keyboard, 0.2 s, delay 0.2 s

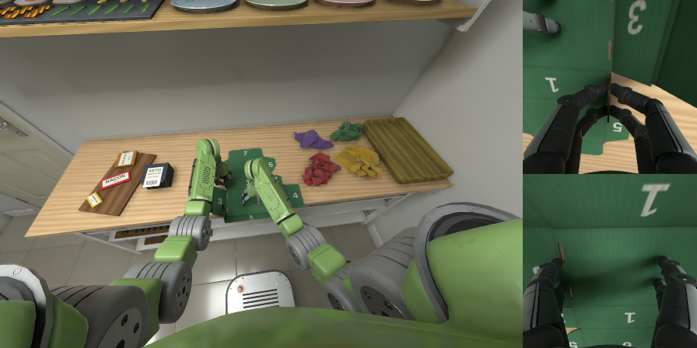R -17 776 379, 0 100 0, -99 0 -13, 126, tips 18 -74 147, 18 74 147, -18 74 147, -18 -74 146. L -187 745 468, 6 100 8, -99 7 -13, 0, tips 19 5 145, 18 -7 146, -18 -7 146, -18 5 146. Base. Camera 1658, 0 83 56, 100 0 0

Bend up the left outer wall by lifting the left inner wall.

-
